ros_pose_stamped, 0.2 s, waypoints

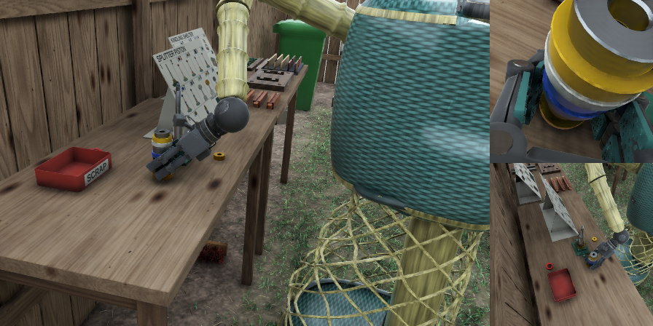R 549 358 838, 72 28 -64, 36 -93 0, 52. Base. Camera -53 1209 1304, 36 -84 -40, -91 -42 6
pose: {position: {x: 0.5486, y: 0.3579, z: 0.8381}, orientation: {x: -0.890, y: -0.166, z: -0.417, w: 0.078}}
gripper: {position: 0.0515}
base: {forward: 0.0000, left: 0.0000, turn_left: 0.000}

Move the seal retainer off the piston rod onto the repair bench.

pose: {position: {x: 0.5482, y: 0.3570, z: 0.8319}, orientation: {x: -0.890, y: -0.166, z: -0.417, w: 0.077}}
gripper: {position: 0.0433}
base: {forward: 0.0001, left: 0.0000, turn_left: 0.000}
